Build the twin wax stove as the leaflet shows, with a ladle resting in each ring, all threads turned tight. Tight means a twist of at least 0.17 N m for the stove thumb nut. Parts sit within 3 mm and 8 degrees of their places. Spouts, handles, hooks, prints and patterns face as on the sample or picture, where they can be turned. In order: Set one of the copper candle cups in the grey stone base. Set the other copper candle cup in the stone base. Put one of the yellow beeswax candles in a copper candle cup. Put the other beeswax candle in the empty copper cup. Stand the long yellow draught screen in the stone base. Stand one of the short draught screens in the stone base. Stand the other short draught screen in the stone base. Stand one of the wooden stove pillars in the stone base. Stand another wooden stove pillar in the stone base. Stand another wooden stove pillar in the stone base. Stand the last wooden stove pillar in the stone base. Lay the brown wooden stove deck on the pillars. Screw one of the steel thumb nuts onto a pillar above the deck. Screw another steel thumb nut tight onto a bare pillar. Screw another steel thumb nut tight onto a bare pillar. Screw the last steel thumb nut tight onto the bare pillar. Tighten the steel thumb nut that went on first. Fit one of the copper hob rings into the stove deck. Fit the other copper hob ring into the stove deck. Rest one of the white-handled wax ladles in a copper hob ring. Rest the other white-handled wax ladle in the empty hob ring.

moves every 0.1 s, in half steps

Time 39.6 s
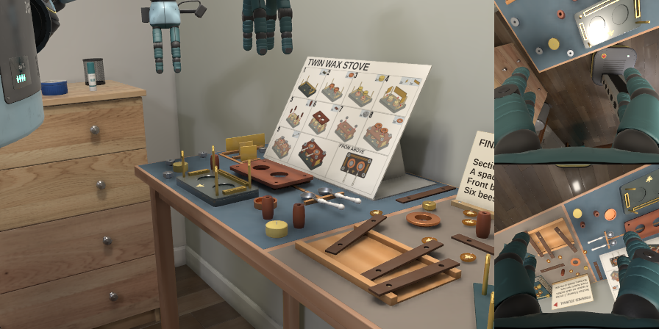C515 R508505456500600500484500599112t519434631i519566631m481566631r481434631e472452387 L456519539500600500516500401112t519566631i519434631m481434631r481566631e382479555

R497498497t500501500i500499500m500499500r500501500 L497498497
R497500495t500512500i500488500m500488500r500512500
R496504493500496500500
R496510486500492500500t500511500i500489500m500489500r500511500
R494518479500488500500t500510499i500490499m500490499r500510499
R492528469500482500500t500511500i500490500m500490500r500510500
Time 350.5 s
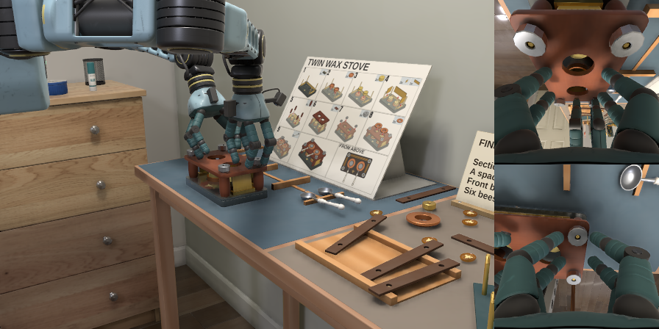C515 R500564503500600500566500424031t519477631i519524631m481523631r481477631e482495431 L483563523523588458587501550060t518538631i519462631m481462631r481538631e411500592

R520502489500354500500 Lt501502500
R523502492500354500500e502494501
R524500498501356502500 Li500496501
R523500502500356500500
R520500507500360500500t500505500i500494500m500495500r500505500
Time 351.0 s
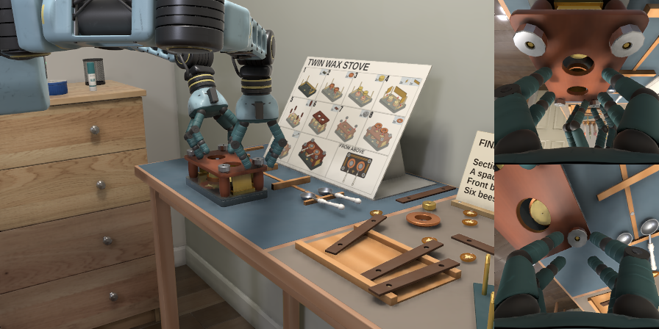C515 R505564502500600500598500519031t519477631i519524631m481523631r481477631e482495430 L483563523523588458587501549060t518538631i519462631m481462631r481538631e411500592

R517500508500380500500i500490500
R513500509500406500500t500505500i500495500r500505500 Li500496501
R508502506500444500500t500506500i500501500m500495500r500505500 Lt501502501
R503504503500476500500t500501500m500496500r500505500
R498502499500512500500t500502499i500497499m500499500r500501500
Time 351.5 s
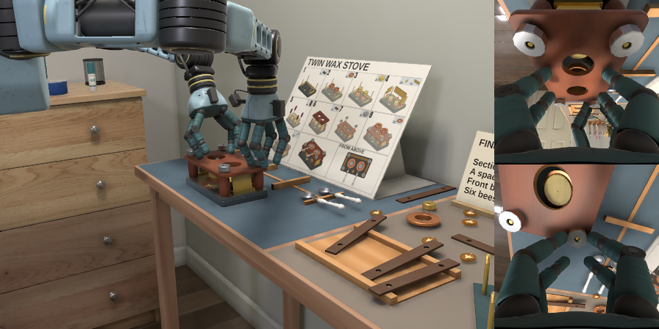C515 R507564503500600500569500572022t519482632i519521631m481517631r481484631e483495432 L483563523523588458587500549060t519538631i519462631m481462631r481538631e411500592

R495502497500546500500t500507497i500487496m500492497r500509497
R488502495500584500500t500513495i500478492m500484493r500516492
R483502492500614500500t500516493i500474489m500479490r500522489e497496490
R480502493500634500500r500516491
R477500498498642501500t500516493i500474489r500512494
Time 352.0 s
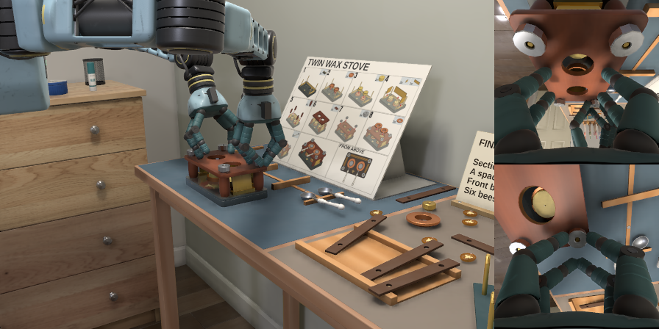C515 R505564502500600500597500523018t519484630i519518631m481506627r481495626e482495430 L483563523524588459587500549060t519538631i519462631m481462631r481538631e411500592

R478500502498644501500
R477500506498644501500
R480502511500644500500e503496505
R481502515500644500500e503496510 Li500497501
R484500519500644500500
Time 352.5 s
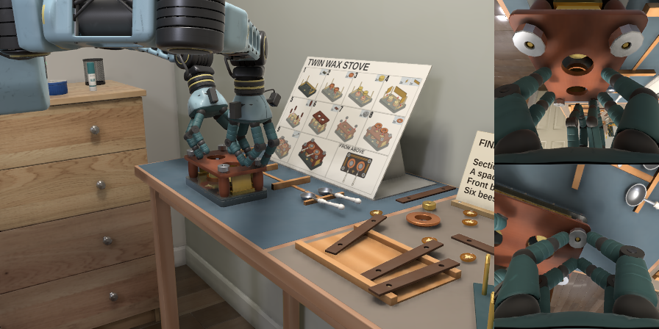C515 R500564503500600500569500428018t519484630i519519631m481506627r481495627e482495431 L483563523523588459587500549060t518538631i519461631m481462631r481538631e411500592

R489500521500644500500
R493500522500644500500
R496500524500646500500
R502502524500646500500 Lt501504500
R506502523500644500500 Li500498501
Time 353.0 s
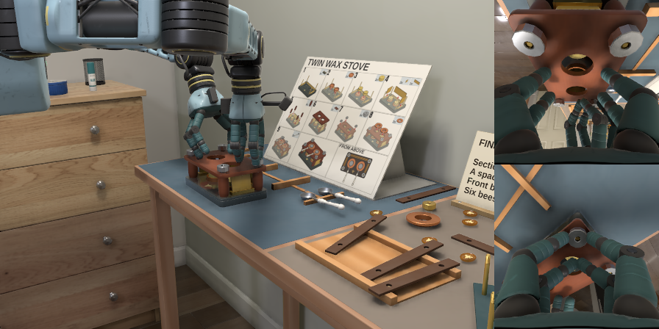C515 R499564507500600499472499404018t519484630i519518631m481506627r481495627e483496434 L483563523523588459587500549060t518537631i519461631m481462631r481538631e411500592

R510502522500644500500e506496523 Lt502504500
R513500519500644500500e506496521
R517500516500644500500
R520502513500644500500
R520500507500644500500
